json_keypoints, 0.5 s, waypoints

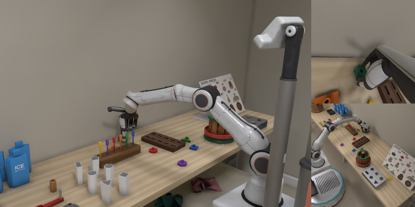R 857 166 25, 5 5 -100, 87 -50 2, 32, tips 22 29 177, 21 104 178, 9 62 106, -14 57 94, -30 55 85. Base. Camera -536 1112 734, 73 -62 -29, -64 -77 2
{"arm": {"points": [851.6, 161.0, 145.0, 834.4, 179.6, 24.9, 879.7, 153.3, 25.7], "thumb": [21.7, 29.0, 177.1], "index": [21.4, 103.6, 178.5], "middle": [8.7, 61.7, 105.5], "ring": [-14.0, 57.0, 94.2], "little": [-29.9, 55.5, 84.7]}, "base": [0.0, 0.0, 0.000]}

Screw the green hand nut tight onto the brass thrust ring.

{"arm": {"points": [851.6, 161.5, 144.7, 841.6, 175.2, 24.6, 872.5, 157.6, 25.3], "thumb": [23.8, 60.5, 168.4], "index": [25.6, 70.7, 169.1], "middle": [8.8, 61.4, 96.7], "ring": [-13.9, 57.0, 86.6], "little": [-29.0, 57.1, 78.0]}, "base": [-0.2, -0.3, 0.001]}
